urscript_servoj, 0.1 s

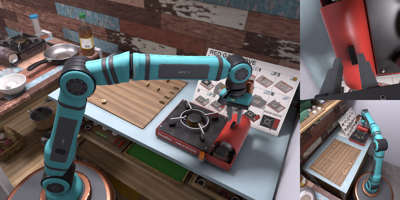R joints 42 15 79 -7 78 -50, 631 -540 146, 3 -18 -98, -16 97 -18, 26. Camera -112 -799 830, 55 54 -64, 70 -71 0
servoj([0.7255, 0.2648, 1.3725, -0.1202, 1.3613, -0.8694])
rq_move(196)

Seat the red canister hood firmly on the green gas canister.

servoj([0.7235, 0.2683, 1.3729, -0.1191, 1.3516, -0.8822])
